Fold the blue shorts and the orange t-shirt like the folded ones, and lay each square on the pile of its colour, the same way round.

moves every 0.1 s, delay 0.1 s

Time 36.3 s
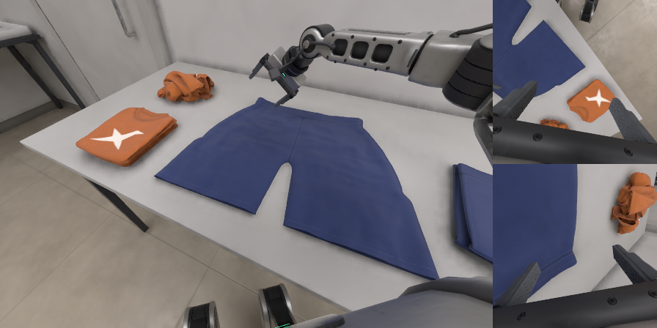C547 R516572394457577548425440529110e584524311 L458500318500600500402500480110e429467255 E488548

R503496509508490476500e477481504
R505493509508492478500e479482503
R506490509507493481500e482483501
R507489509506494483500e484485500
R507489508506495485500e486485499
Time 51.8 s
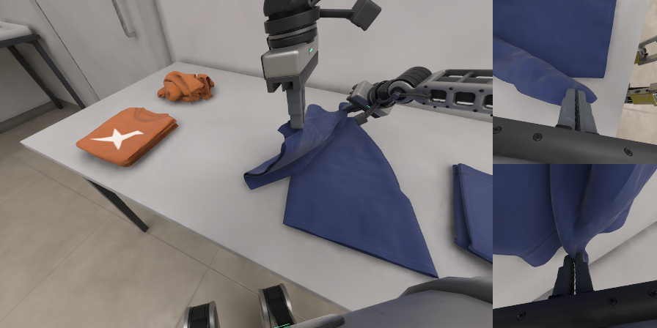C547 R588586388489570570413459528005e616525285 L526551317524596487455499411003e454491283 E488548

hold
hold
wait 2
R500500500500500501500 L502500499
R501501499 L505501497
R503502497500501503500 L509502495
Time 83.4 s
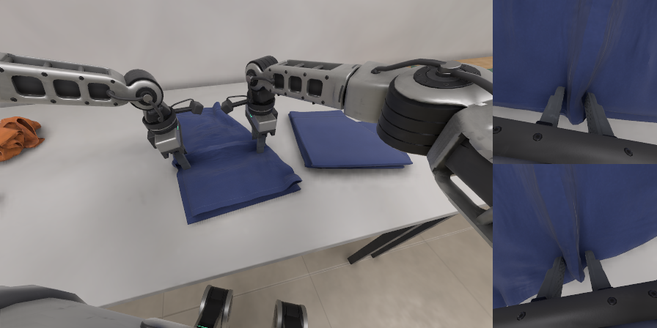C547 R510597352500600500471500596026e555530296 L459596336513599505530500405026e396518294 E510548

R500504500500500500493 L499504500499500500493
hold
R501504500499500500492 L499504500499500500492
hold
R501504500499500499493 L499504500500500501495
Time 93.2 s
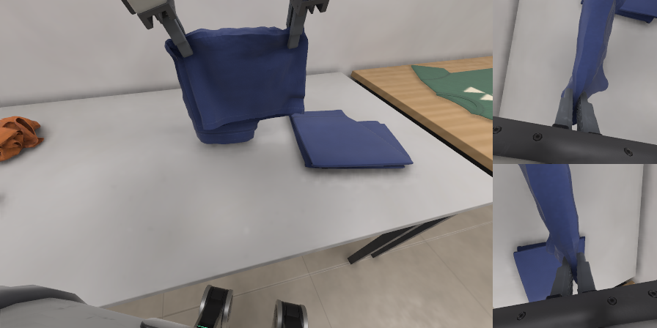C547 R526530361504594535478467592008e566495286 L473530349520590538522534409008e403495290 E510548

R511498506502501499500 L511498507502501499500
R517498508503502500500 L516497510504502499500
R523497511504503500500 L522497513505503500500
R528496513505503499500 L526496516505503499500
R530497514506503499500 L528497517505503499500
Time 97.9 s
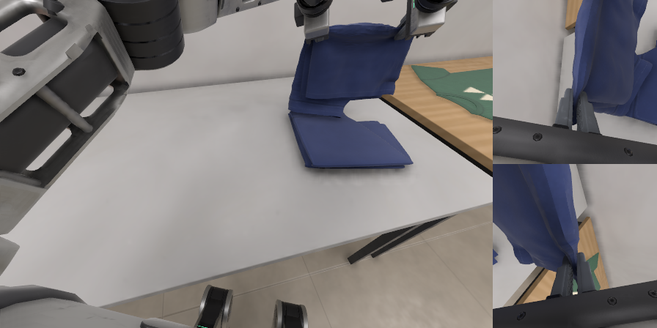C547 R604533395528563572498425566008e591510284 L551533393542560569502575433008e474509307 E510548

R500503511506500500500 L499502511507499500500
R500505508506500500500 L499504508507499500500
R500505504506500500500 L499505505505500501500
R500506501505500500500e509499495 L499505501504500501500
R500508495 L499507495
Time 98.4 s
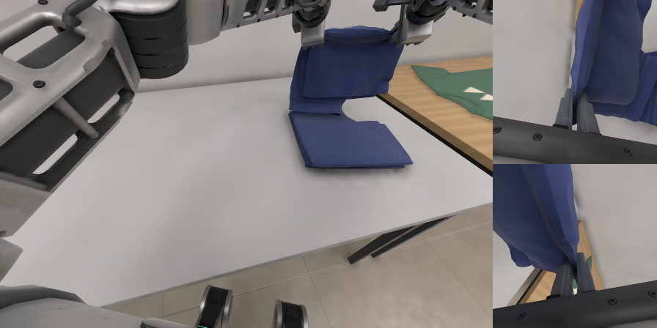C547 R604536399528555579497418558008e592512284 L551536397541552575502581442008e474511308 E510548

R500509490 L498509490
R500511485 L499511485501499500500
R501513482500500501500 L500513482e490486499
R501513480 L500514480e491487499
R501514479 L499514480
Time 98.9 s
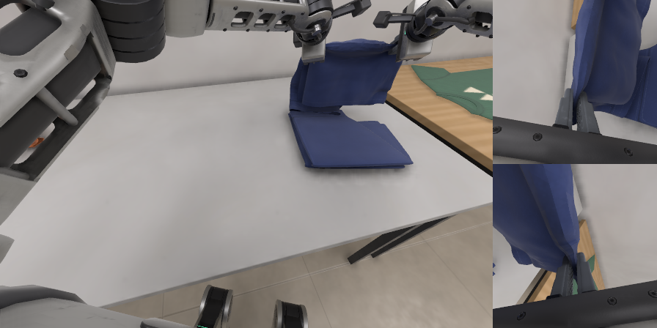C547 R605543391527555579498418557008e603511276 L551543388540551576503582443008e469506308 E510548

R500515479500499501500 L499515480500499501500
R501515480500498501500 L500515480
R501515479499498501500 L500515479499499501500
R500515478499499502500 L500515478
R501516477499499502500 L500516477499499501500
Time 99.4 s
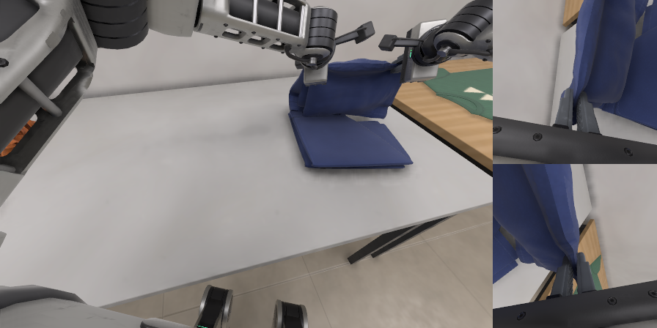C547 R605551379523556580498419558008e613513267 L551551377538552576502582442008e466503308 E510548

R501517477499498501500 L501516477
R501517477499498501500 L501516478500499501500
R501517477500498502500 L501517478500498501500
R501517478e512505482 L501518478e505500498
R501518479500499501500 L501518478
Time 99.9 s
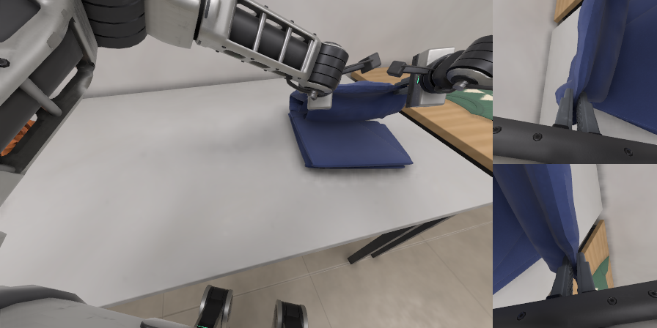C547 R606560368519557580498419558008e619516258 L552560366536553577503581442008e467503308 E510548

R500517479500499501500 L500517479500499501500
R500518478499499502500 L500518479
R501518479 L501517479499499501500
R501518480500498501500 L501517480
R501516481500498501500 L501517481500499501500
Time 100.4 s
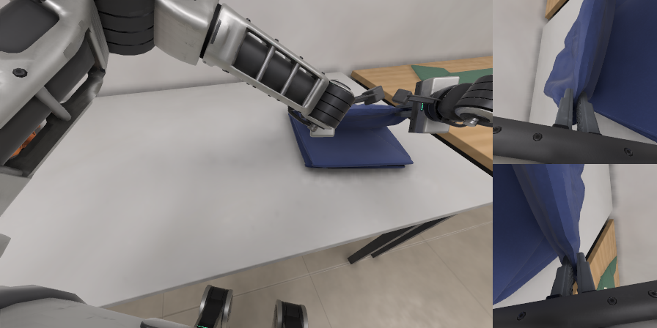C547 R606569357516558580498419559008e625520249 L552569354534555577503581441008e470505307 E510548

R500516482500498502500 L500516482
R500515483 L500514483500499501500
R500514483500499501500 L500514483500499501500
R500513484500498502500 L500514484500499501500e510505498
R500512486500498502500 L500512486e510503497
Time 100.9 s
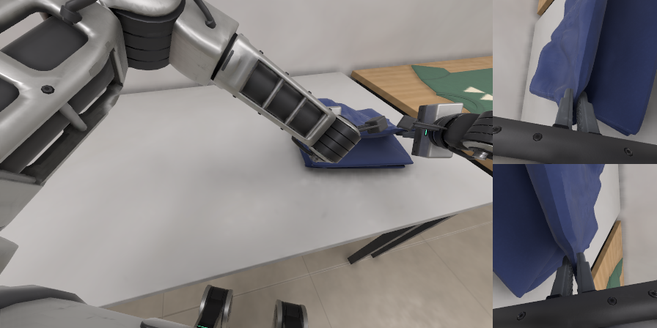C547 R607579346511558581498419559008e629526239 L552579344531555578502581442008e475509307 E510548

R500510488 L500510488500499500500
R500508490500499501500 L500508490
R500506492500499501500 L500506492500499501500
R501505494500499501500 L500505494
R501503496 L500503497
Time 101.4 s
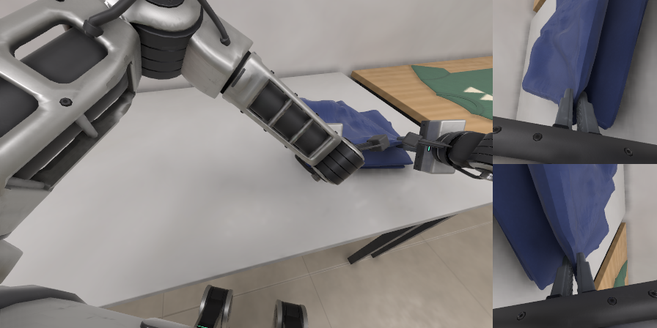C547 R607583341508558581498419559008e630528234 L553583339529555578503581442008e478511306 E510548

R500502498 L500501498
hold
L500500499
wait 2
R500500499 L500500499
R500500498 L500501498
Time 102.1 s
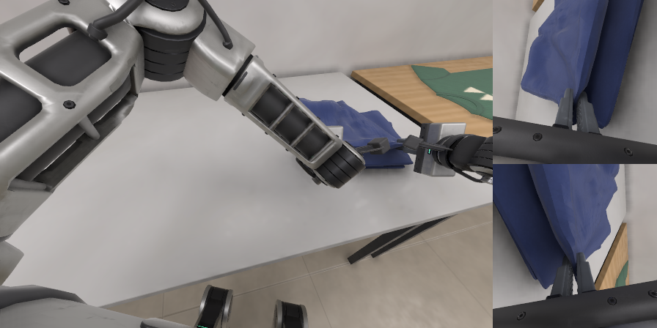C547 R607584341508558581498419559008e630528234 L553583338529555578503581442008e479511306 E510548

R501501497 L500502497
R501502496501499500500 L500502496501500500500
R500502495 L500502495
R500502494501500500500 L500503494e500507502
R501502494501500500500 L500503494501501500500e499509503
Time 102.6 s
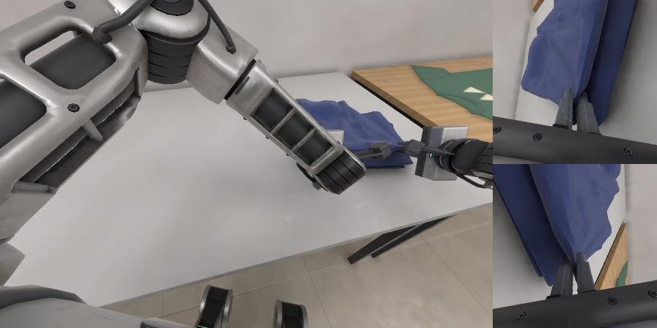C547 R607585339507558581497419558008e630529232 L553585337529555579503582442008e480512305 E510548

R501502494502500500500 L501502494502501500500e500508502
R500501496 Le500505501
R500501498501500500507 L500500498501500500507
R500499499
R500498499500500500509 L500499499500500500514
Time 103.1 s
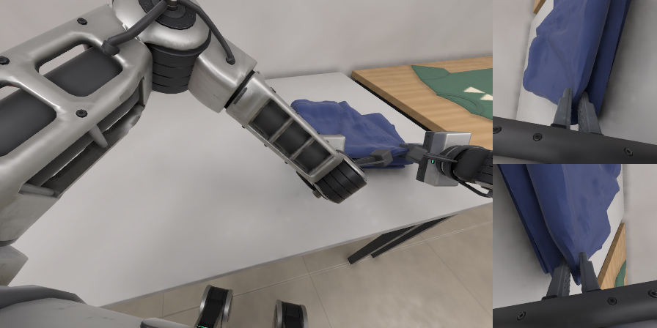C547 R607585336507556583497417556015e630530229 L553585335530553580502583444014e479515306 E510548

R500498500 L500498499
R500498500500500500505 L500500498499500501504
R500497498 L500498496
R500496495499500500500 L501498492
R500496487 L502496487499500500500
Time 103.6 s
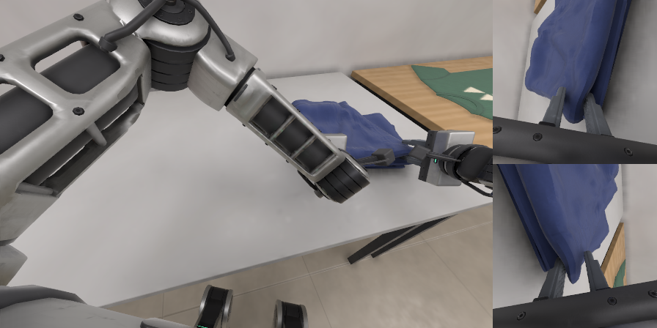C547 R607584335507556582497417556029e631529228 L553584333529553580502583444028e480514306 E510548

R500495480499500500500 L502495481498500499500
R501493476499500500500 L502493477
R501493476498500500503 L501493476498500500504
R501493481496500500500 L499492480497500501500
R502491487495499500504 L496490485494499501504
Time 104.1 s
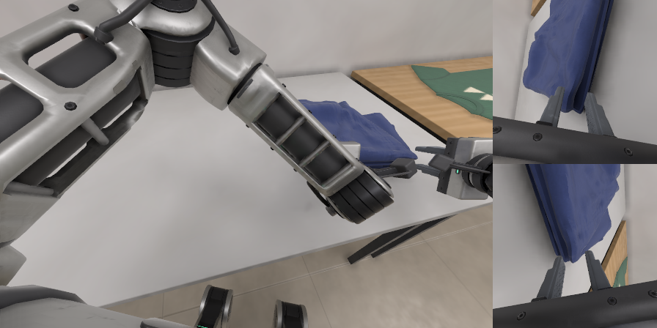C547 R607580324507559580497420560032e631531215 L553580322530556577502581441032e481512305 E510548

R503489491492499501500 L490487489490498501500
R503488493489499501504 L484484490488498502504
R502486495487499500500 L479480489486498502500
R502484496487499500504 L474478488486498502504
R502482497487499501500 L470476489486498502500
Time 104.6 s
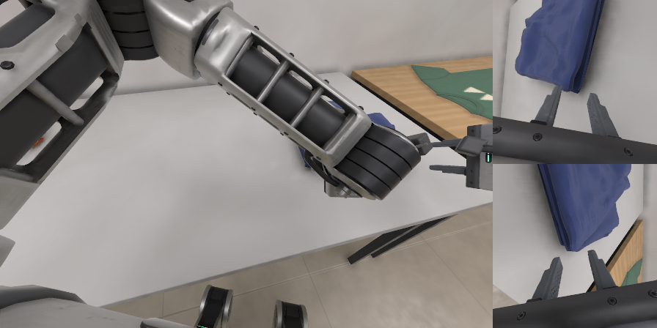C547 R609574320506573569497432573044e631530214 L545572316525572565502567426044e472506307 E510548

R502482497487499501505 L467476489486497502505
R502482496487499501500 L465476490486497502500
R502481496488500501503e498486517 L464477491486498503500
R502481496488500500500 L464479491486498504500
R502481496487501500500 L464481493487498504504
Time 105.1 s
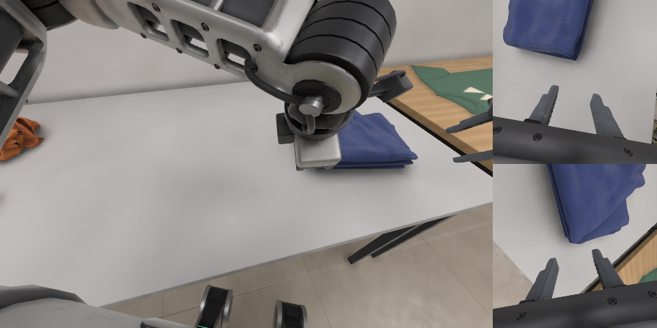C547 R610562318503588547497453588052e631523224 L525557309519589542503543410049e447499309 E510548

R501481496486502501500 L463482495487498505500
R501480496486502502504 L461483496487498505500
R501479495487502502500 L459483497488498505500
R501479495487502501500 L457483498488499506504e464500490
R501480496487502501500 L457485499488499506500e466501489
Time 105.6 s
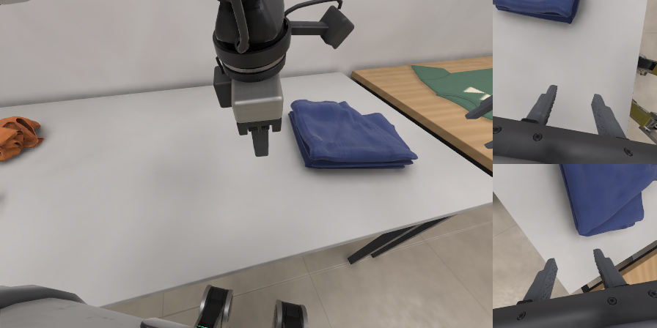C547 R611552315502597525501475597056e629517233 L505549307511597523503523403057e430499307 E510548

R501481496488502501503 L459486500489499505500
R501483496490501501500 L463488500490499505500
R500485497491501501500 L468490500491499504503
R500487498493501500500 L474492501494499503500
R500490498495501500500 L479494501495499503500
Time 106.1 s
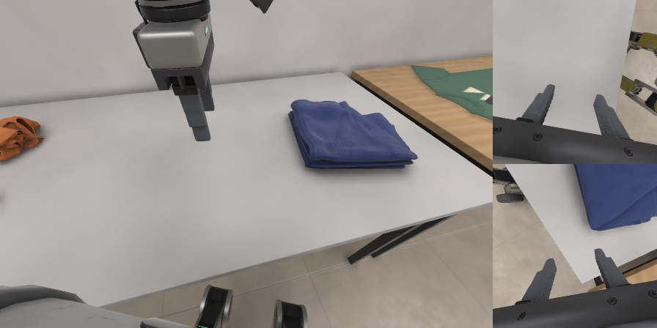C547 R611542313500600504504496600059e624508243 L483541307502600504503504400060e412502300 E510548

R501494499496501500500 L486496500
R501497500 L492498501498499501500
R500499500499500500500
hold
hold
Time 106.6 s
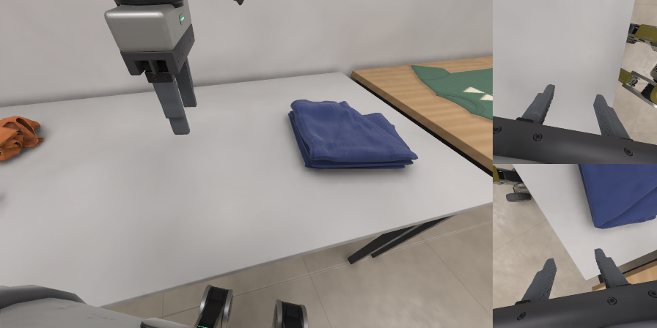C547 R611540313500600500504500600059e623507245 L479540307501600500504500400060e409503299 E510548

B500500501
B500500508
B500500522
L499500500 B500500538
R499500501 B500500551
R499500501 B500500561
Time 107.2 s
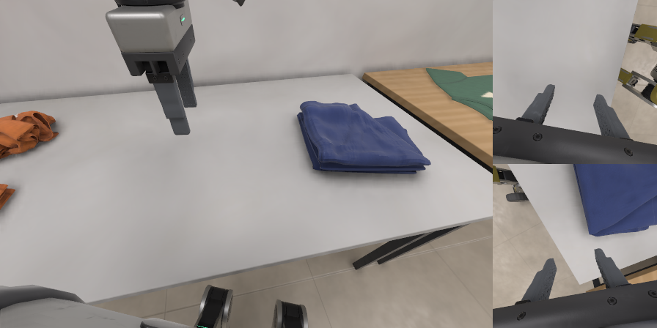C547 R611540313500600500504500600059e623507245 L479540307500600500504500400060e409503299 E510548

L499500499 B500500567
B500500569
B500500567
R500500500 B500500561
B500500551
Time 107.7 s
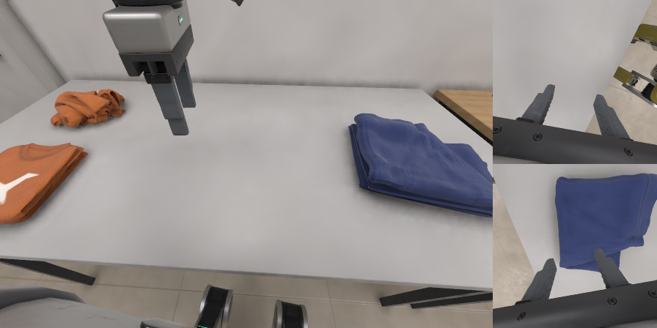C547 R611540313500600500504500600059e622507248 L479540307501600500504500400060e407503297 E510548

B500500538
L501500500 B500500524
R501500499
R502500499 L501500501
hold
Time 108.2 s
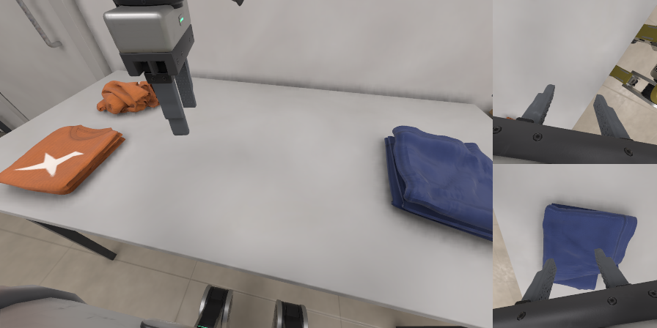C547 R611540313500600500504500600059e623507245 L479540307501600500504500400060e409503299 E510548

R500500500
hold
hold
hold
B500500502
B500500507
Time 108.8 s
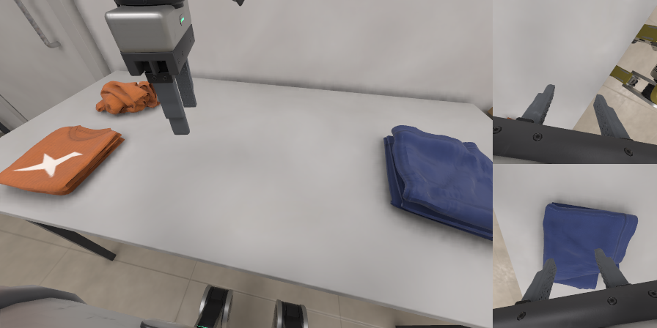C547 R611540313500600500504500600059e623507245 L479540307500600500504500400060e409503299 E510548

B500500513
B500500520
B500500527
R499500501 B500500534
L499500500 B500500540
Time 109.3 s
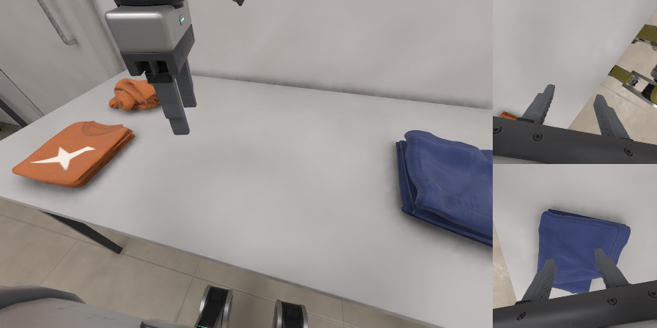C547 R611540313500600500504500600059e623507247 L479540307500600500504500400060e408503298 E510548

B500500546
B500500551
B500500556
B500500561
B500500565
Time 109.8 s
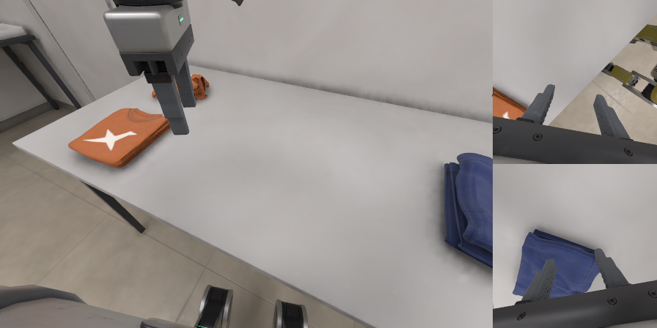C547 R611540313500600500504500600059e622507249 L479540307501600500504500400060e407503297 E510548

B500500569
B500500573
R499500501 B500500576
L499500500 B500500578
B500500580
